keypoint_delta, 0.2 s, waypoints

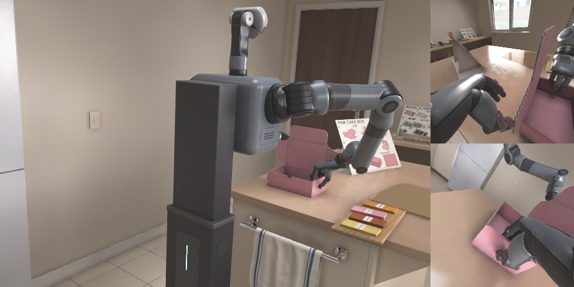R 471 512 1591, -13 98 13, -77 -18 62, 6, tips 18 38 121, 25 61 124, 6 61 123, -14 43 56. L 364 429 1834, 11 84 -53, -98 -1 -21, 45, tips 16 -16 123, 26 -78 125, 6 -78 125, -13 -41 67. Base. Camera 557, 1 22 98, 100 -5 0

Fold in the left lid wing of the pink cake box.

R502516501494498495503501489t500507498i500498499m500498499r500499501 L482507498518490484522490503t500500500i500500500r500500500 B500500500
